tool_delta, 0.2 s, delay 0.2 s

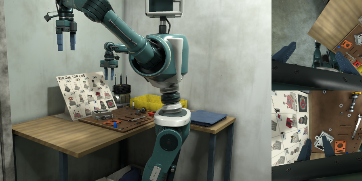R -172 263 1899, -1 100 1, 93 1 -37, 30. L -312 48 1325, 0 100 0, 24 0 97, 110. Base. Camera 1330, 0 18 98, 100 -2 0

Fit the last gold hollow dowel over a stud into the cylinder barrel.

R396511546500500487500 L500500500 B500500500
